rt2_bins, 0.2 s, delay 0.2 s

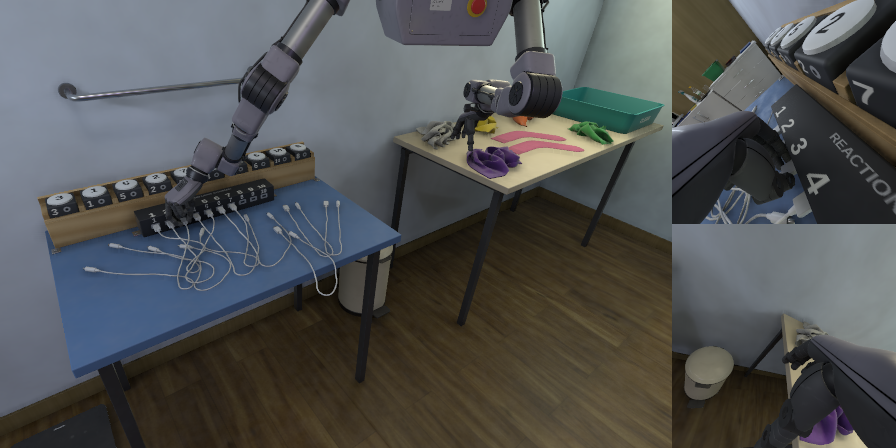R 187 -251 204, 0 0 -100, 100 0 0, 96, tips 15 -12 123, 26 105 124, 5 106 125, -16 106 122, -40 102 103. L 45 700 37, -6 -3 -100, 43 -90 0, 11, tips 12 -34 123, 21 -59 125, 5 -60 125, -12 -43 56, -28 -40 51. Base. Camera -1049 457 695, 83 -18 -54, -18 -98 4

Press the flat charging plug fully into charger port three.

0 128 128 128 128 128 128 0 128 128 128 128 128 128 128 128 128 128 128 128 128 128 128 129 128 127 127 127 131 255 128 128 128 128 128 128 128 128 128 128 128 128 128 128 128 128 128 128
